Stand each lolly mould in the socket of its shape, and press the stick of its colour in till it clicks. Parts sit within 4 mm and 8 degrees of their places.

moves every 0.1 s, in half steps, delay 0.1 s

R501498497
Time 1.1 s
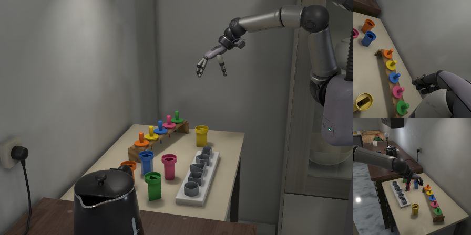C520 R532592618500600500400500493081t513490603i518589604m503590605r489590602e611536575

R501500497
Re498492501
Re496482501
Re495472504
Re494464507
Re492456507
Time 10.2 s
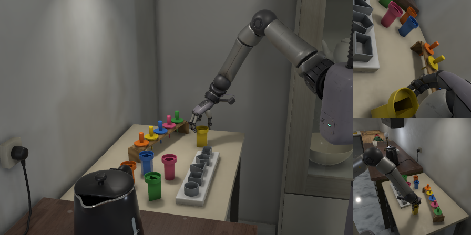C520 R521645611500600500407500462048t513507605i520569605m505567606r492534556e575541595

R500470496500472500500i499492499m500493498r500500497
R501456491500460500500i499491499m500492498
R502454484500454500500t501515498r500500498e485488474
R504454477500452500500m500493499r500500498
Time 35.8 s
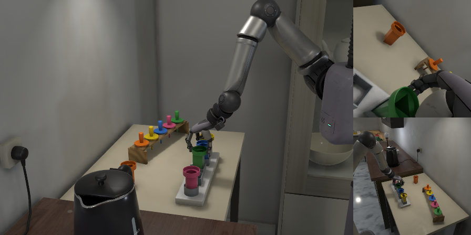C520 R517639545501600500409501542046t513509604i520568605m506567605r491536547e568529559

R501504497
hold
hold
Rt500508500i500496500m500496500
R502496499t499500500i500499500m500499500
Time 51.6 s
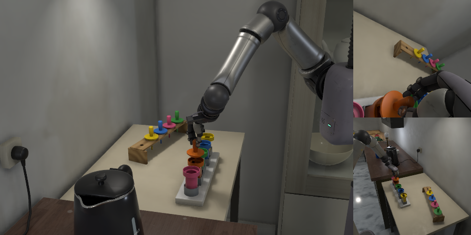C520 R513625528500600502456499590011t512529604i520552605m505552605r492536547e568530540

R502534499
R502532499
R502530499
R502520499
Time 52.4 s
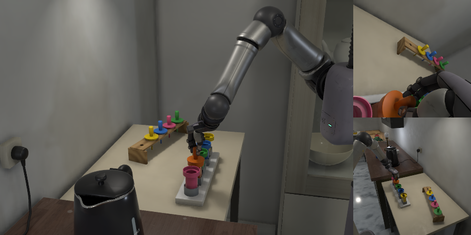C520 R513631528499600502456498590010t512529604i520552604m505551604r492536547e565534538

hold
R502504499t501508498i499496499m501497499
R502498499t500503500i500499500m500499500e503498497
R502494499t500499500i500501500m500501500e505496496
R500490500t500498500i500502500m499502500
R500468500t500497500i500503500m500503500
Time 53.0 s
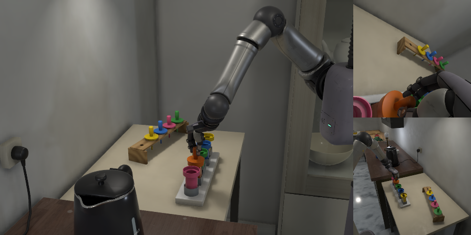C520 R513631528500600502456498590013t512527605i520553605m505552604r492536547e566534538

R498444505t500496500i500504500m500504500
R488420524t501494499i500505500m500505500r500499504
R475410546500502500500t501495500m500504501
R455426578t501496500m501503501r500499505e513476561
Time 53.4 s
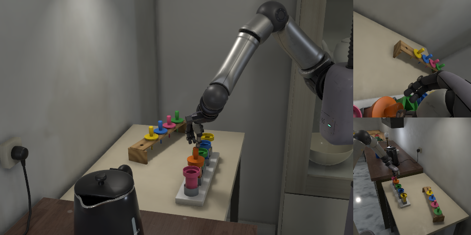C520 R512623530500600502456499590023t512522604i520557605m504557604r492535549e568530541

R442454604r500499505e498492565
R433484621500502500500i500501501e483510567
R427506627e472524567
R426520630500502500500r500500501e466534563
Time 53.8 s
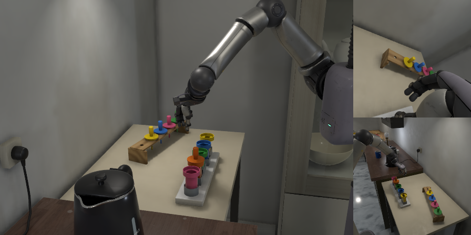C520 R502616546500600501457499590027t513519604i520559605m505559605r492534555e569528551

R426526630
R428528629500502500500
R428530629
R428530629
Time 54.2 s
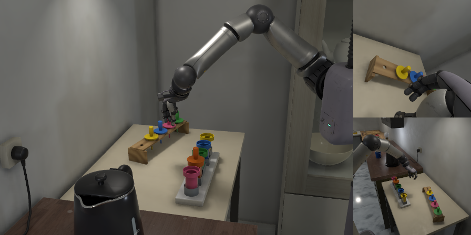C520 R491620566501600500458500591028t513519604i520560606m505559605r492534555e563534561

R430532628501502502500
R431534626
R435538620
R447538600501502502500
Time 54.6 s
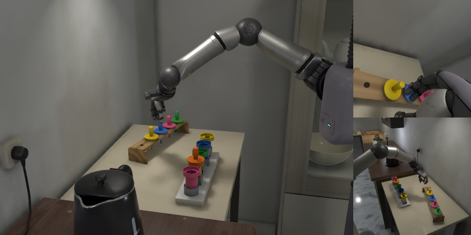C520 R479625586501600500459500591028t513519604i520560606m505559605r492534555e557545570

R461536575
R478526543
R491512521
hold
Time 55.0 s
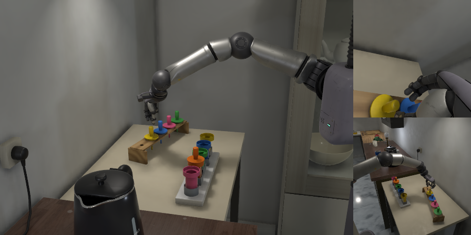C520 R473631598501600500459500591028t513519604i520560606m505559605r492534555e553557575

hold
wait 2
R501498497
R501500497
R501510497
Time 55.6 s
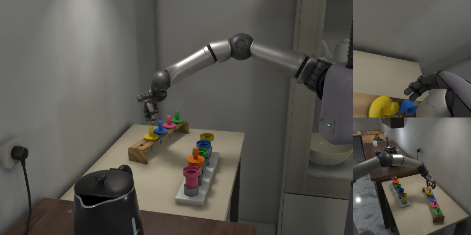C520 R472631599500600500459500591028t513519604i520560606m505559605r492534555e553558575

R500520496
R502530495
R502534495t500504500i500494500m500495500e492518490
R500534496t500505500e492520490
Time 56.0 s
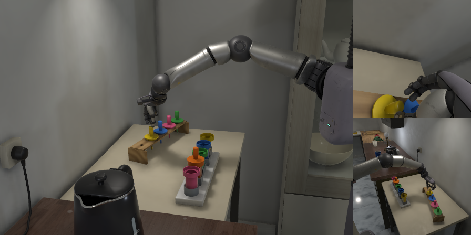C520 R472635598500600500459500591027t513519604i520559606m505559605r492534555e552560575

R501532497t500505500i500493500m500495500e493520492
R501524497t500504500i500493500m500494500e493516494
Rt500504500i500493500m500495500
Rt500504500i500493500m500494500
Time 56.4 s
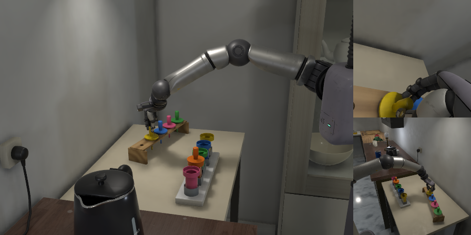C520 R472639598500600500460500591014t513525605i520551606m506552606r492534555e551562574

Rt500502499i499497499m500499499
Rt501507498i499497498m500497498r500500499
R504496499t501512496i498496497m499496497r500500497
R502474499500506500500t501509498m500497499
